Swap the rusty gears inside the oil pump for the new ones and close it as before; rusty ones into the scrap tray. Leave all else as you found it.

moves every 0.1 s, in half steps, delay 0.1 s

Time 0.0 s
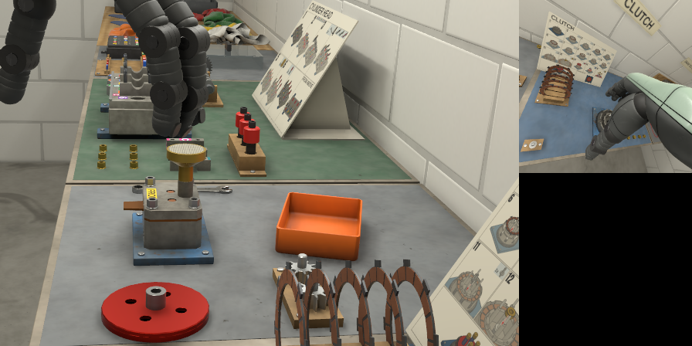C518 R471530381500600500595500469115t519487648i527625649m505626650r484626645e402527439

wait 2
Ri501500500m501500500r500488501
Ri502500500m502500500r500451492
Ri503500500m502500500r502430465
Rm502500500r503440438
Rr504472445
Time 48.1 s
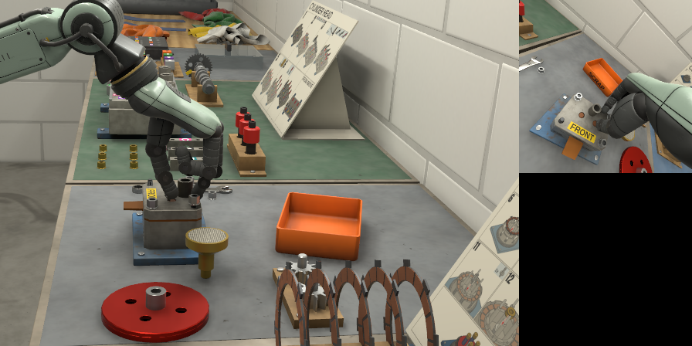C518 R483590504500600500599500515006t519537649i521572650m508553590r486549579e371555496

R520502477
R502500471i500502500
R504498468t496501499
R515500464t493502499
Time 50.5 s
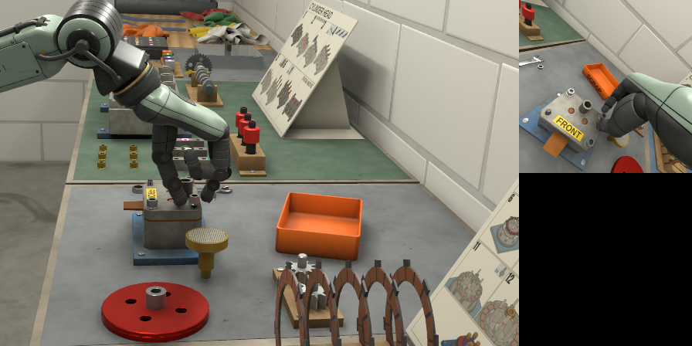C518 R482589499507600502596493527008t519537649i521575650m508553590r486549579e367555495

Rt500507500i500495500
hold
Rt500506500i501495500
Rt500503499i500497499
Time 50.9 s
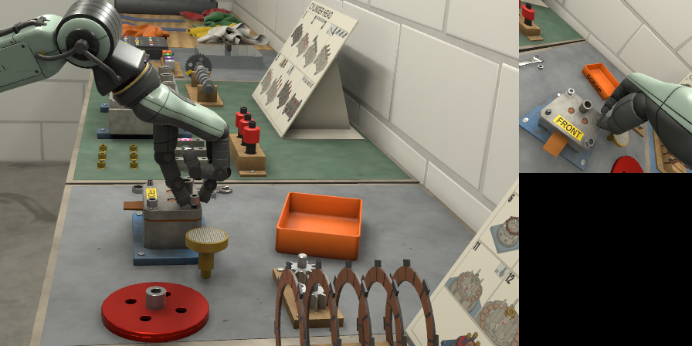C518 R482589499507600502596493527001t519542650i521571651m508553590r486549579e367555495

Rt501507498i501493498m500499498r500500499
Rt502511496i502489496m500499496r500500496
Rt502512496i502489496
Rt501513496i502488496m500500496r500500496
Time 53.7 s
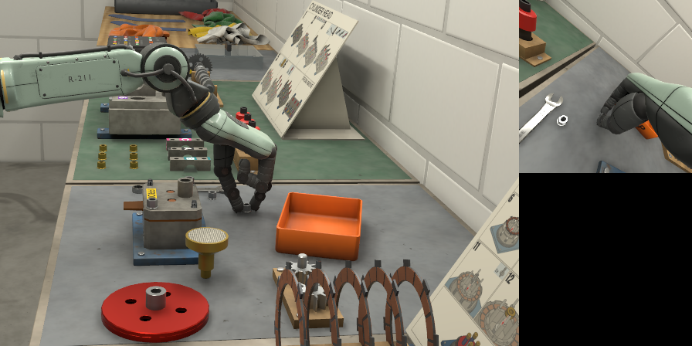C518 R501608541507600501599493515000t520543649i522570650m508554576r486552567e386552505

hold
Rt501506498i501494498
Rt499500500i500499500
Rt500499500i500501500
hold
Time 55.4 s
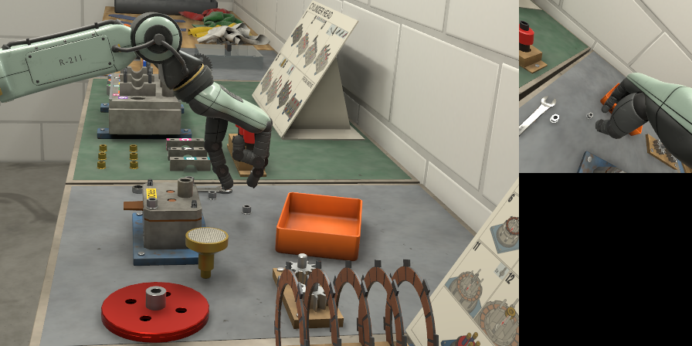C518 R495590531507600501599493515009t520536649i521575650m508553582r486549575e381553502

R454440428499500504500m499501505r500500505
R451454423498500506500t500501500r500500503
R447470417m500500503
R445484413499502504500m500500502r500500501
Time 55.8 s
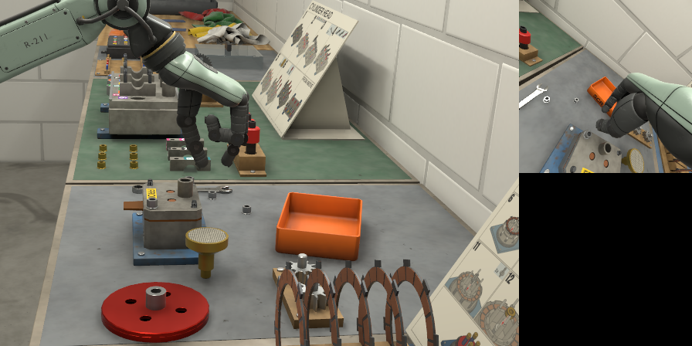C518 R485582517505600501599495515008t519537649i521575650m508553587r486549579e373555498

R443496409498502506500m500500502
R443500409498500506500m500500502
R447512417
R456528429499500504500
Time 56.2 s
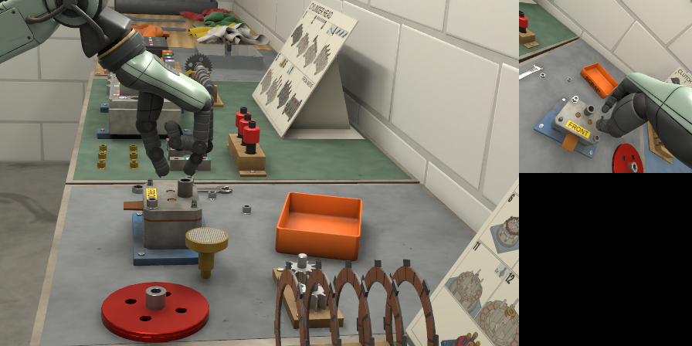C518 R472582498502600501599498515008t519537649i521575650m508553589r486549579e362556496

R470538450
R487542478
R496534495
hold
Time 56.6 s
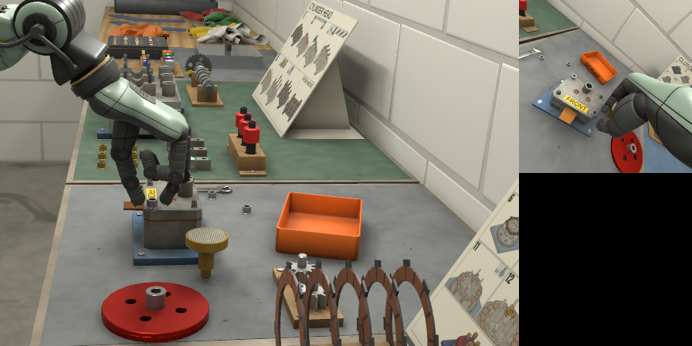C518 R468590492500600501599500515008t519537649i521575650m508553589r486549579e357556497

hold
hold
R500500500
R491500498
R475500496
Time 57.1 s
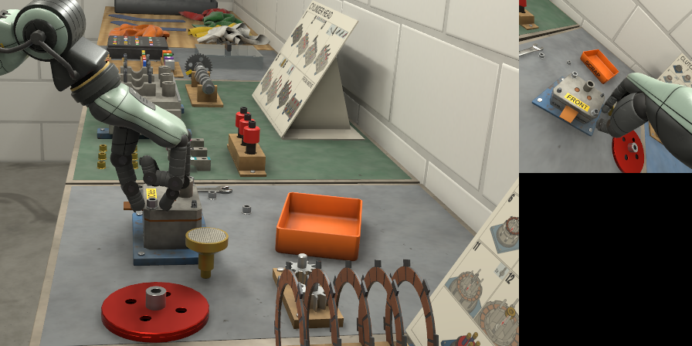C518 R467590491500600500599500515008t519537649i521575650m508553589r486549579e357556497

R475500503
R490500517
R498500526
R495500534
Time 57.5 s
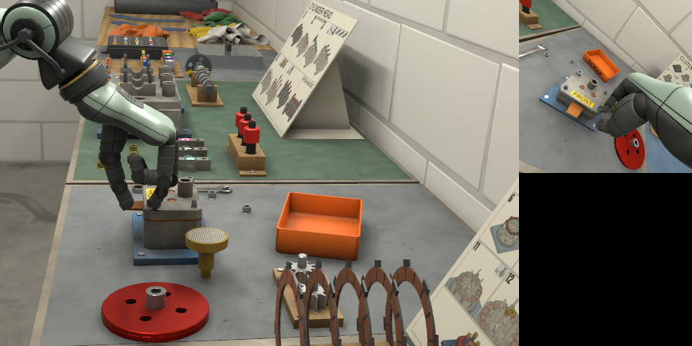C518 R465590493501600500599499514009t519537649i520578651m508553590r486549579e353556497

R485502539
R478502539i501492499
R500502530i502489498
R545500517i501492498
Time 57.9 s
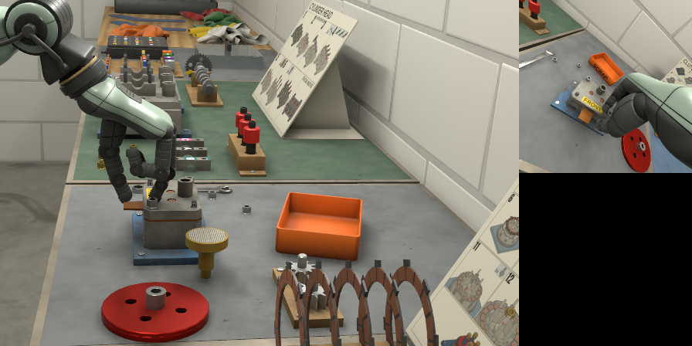C518 R463590501501600500599499514007t519537649i521574650m508553590r486549579e351555497

R560500503i500498500
R534502485i499502501
R508500473
R501498468i500503500
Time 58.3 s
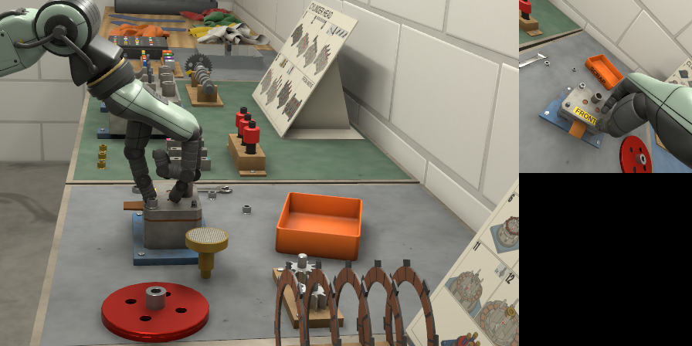C518 R471590499500600501599500515007t524537649i521573650m508553590r486549579e359556496

R508500466
R518502463t490501499i500501500
R502502464t487504498
R461500473t488511497
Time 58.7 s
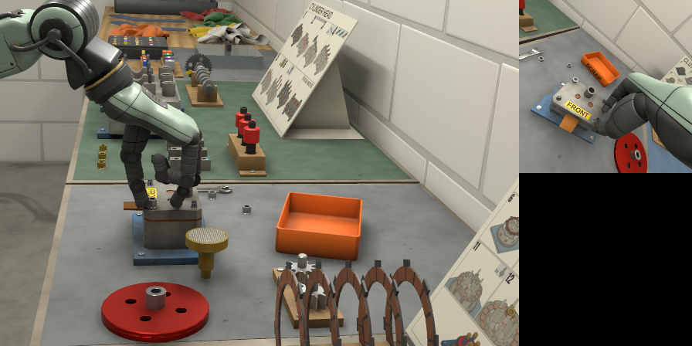C518 R472590492500600500599500514011t519534649i521575650m508553590r486549579e361556496

R442500494t498505499
R467498517t502501501
R490498530t504499501
R496502532
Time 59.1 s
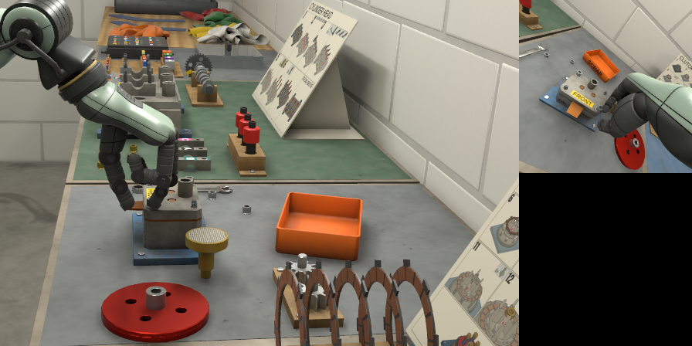C518 R464590493501600500599499514009t518538649i520580651m508553590r486549579e353556497

R489504537i501494499
R478502539i501491498
R497500530i501489498
R544500518i501492498
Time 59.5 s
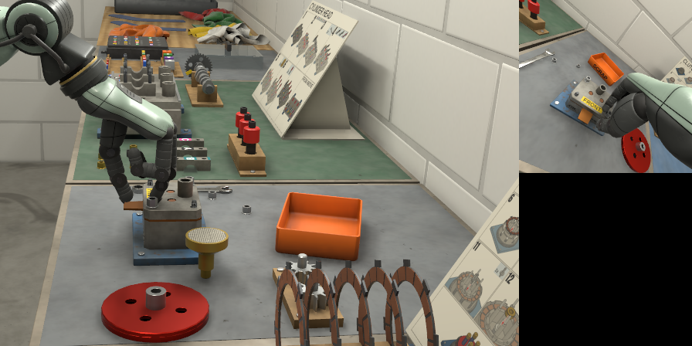C518 R463590501501600500599499514007t519538649i521574650m508553590r486549579e351555497

R560502503i500499500
R535502484i500503500
R508500473
R501498468
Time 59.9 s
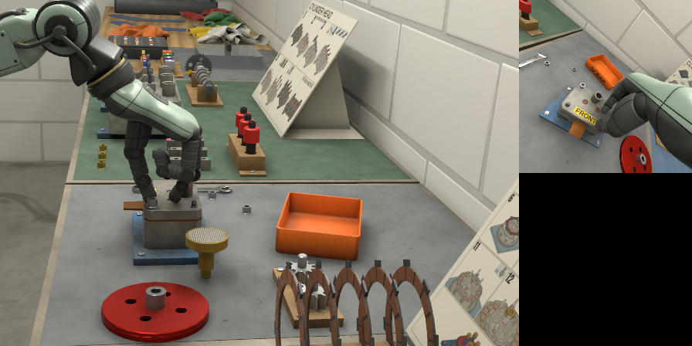C518 R471590499500600501599500515007t525537649i521574650m508553590r486549579e359556496

R508498466t494500500
R519500464t490502499
R502502464t488506498
R461500475t491511497
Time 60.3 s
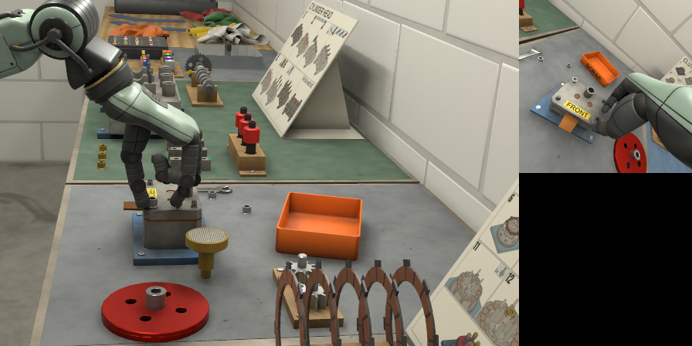C518 R471590491500600500599500514008t517537649i521575650m508553590r486549579e361556496

R442500497t499504499
R464498518t503500500
R489500527t504499501
R496502532i500499500
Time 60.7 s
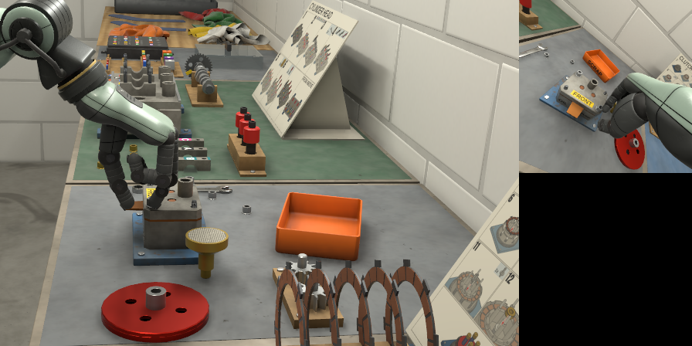C518 R464590493501600500599499514009t518538648i520580651m508553590r486549579e353556497

R489502537i501494499
R478502539i501491499
R497500530i502489499
R543500520i501491499
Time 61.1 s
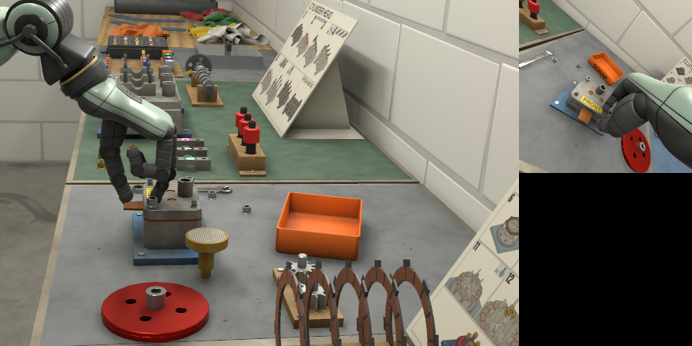C518 R463590501501600500599499514007t519538649i521574650m508553590r486549579e351555497

R560502503i500498500
R535502484i499502500
R511500473i499504500
R503498470
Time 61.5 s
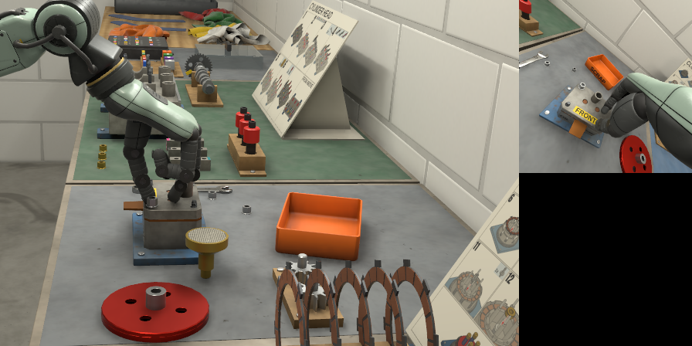C518 R471590499500600501599500515008t524536649i521573650m508553590r486549579e359556496

R508500466
R518500463t491503499i500501500
R502500464t489507498
R461500475t492511497
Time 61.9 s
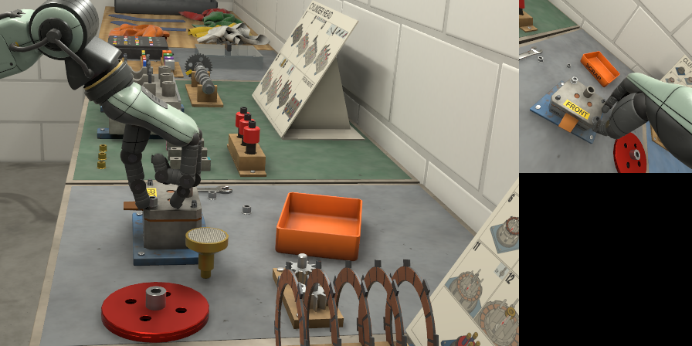C518 R472590492500600500599500514010t518535649i521575650m508553590r486549579e361556496

R442500497t499504499
R466498519t502500500
R491500528t503498501
R496502532
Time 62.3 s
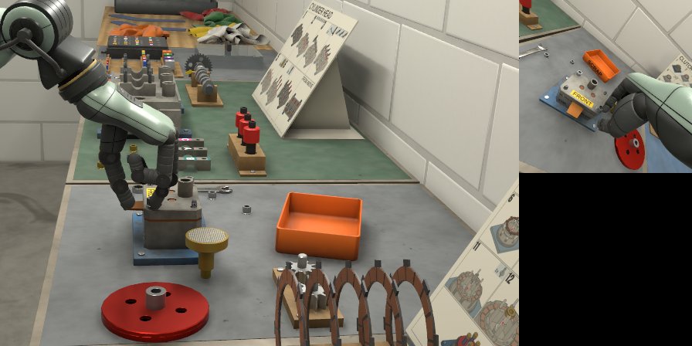C518 R464590494501600500599499514009t518538648i520580651m508553590r486549579e353556497

R488502536i501494499
R478502536i502491499
R498500529i502489498
R544500518i501491498
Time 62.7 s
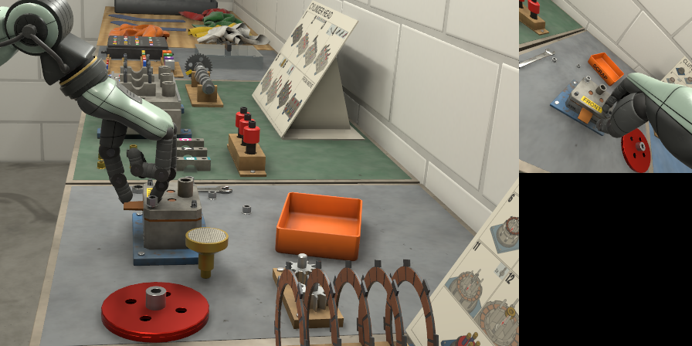C518 R463590501501600500599499514007t519537649i521574650m508553590r486549579e351555497

R560502503i500499500
R535502484i499503501
R509500474
R502498471t498502499
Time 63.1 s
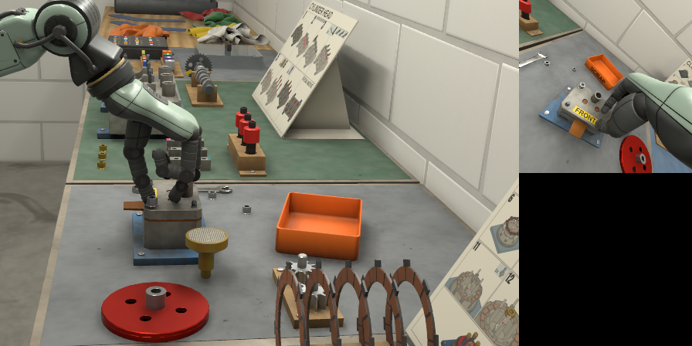C518 R471590499500600500599500515009t525536649i521574650m508553590r486549579e359556496

R508500466i500502500
R519500462t492504499i500501500
R511500466t490508498
R484500481t493512498
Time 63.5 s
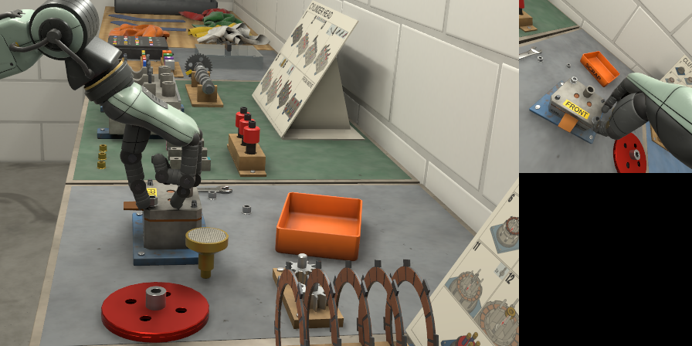C518 R473590492500600500599500514009t518536649i521575650m508553590r486549579e361556496

R466500495t499504499
Rt502499500
hold
R501502498t502498501
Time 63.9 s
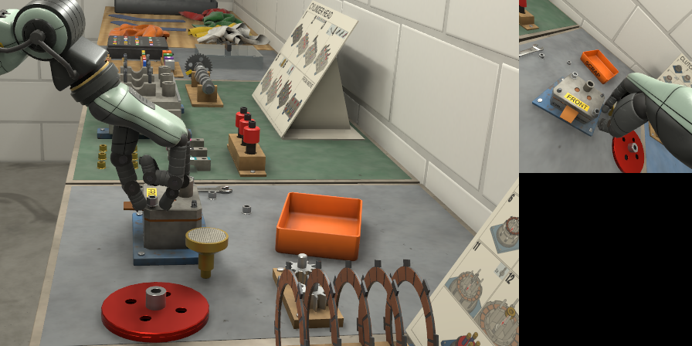C518 R468590492501600500599499515006t518539648i521575650m508553590r486549579e357556497

hold
hold
hold
hold
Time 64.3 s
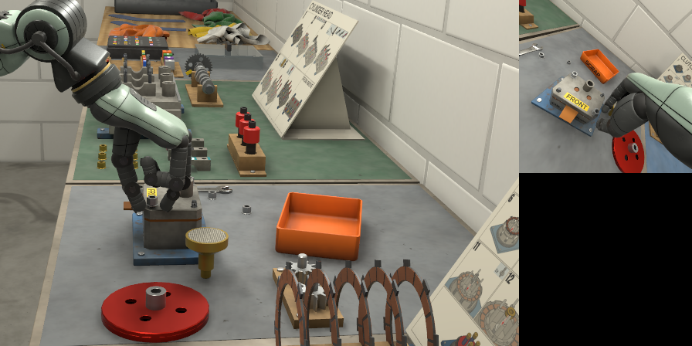C518 R468590492500600500599500515007t519538649i521575650m508553590r486549579e357556497

hold
R485500496
R472500497
R478500509
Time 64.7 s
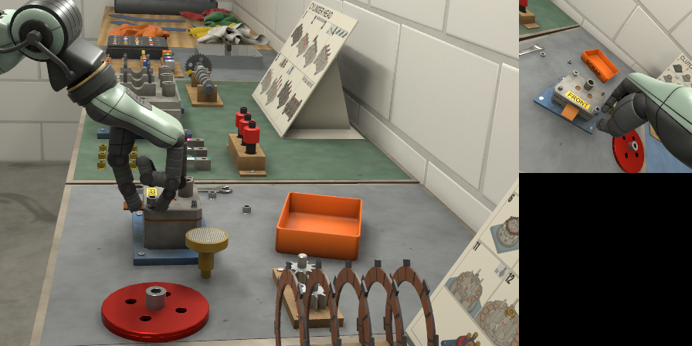C518 R465590491500600500599500515007t519538649i521575650m508553590r486549579e354556497

R493500525
R497500530
R491500536
R482502537i501493499
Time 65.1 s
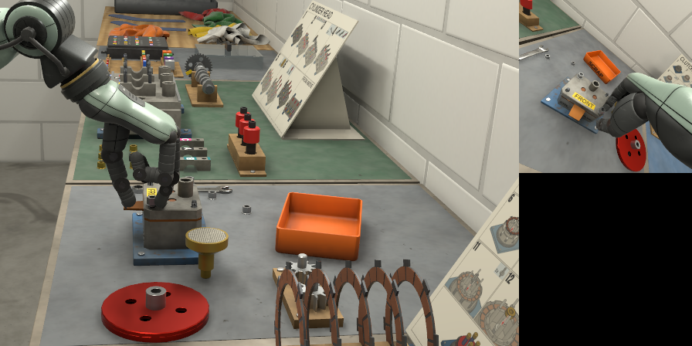C518 R465590496501600500599499514011t519538649i520583652m508553590r486549579e352556497

R485502534i502490498
R520502523i502489498
R559500512i500496499
R552500494i499501500
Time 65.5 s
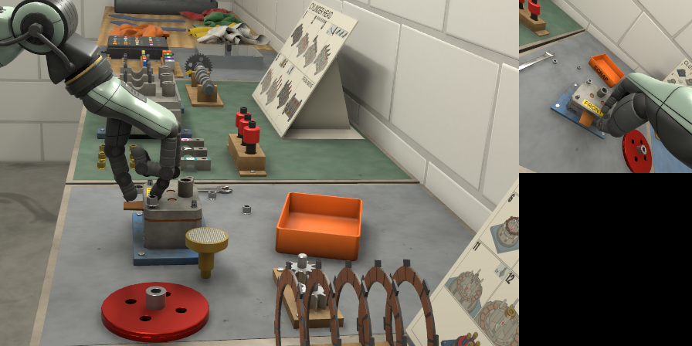C518 R468590502501600500599499515006t519538649i522572650m508553590r486549579e357556496

R518502479
R502500471
R504500468i500502500
R515500464t493501499i500501500
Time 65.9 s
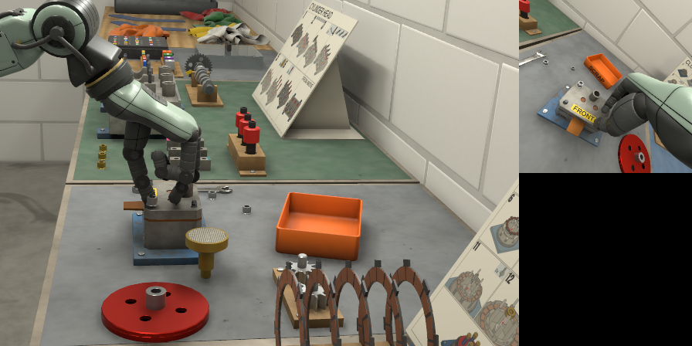C518 R471590497500600501599500515009t528535650i521574650m508553590r486549579e360556496

R516500462t489503498
R483500467t487509497
R445502483t493510497
R450500507t500502500
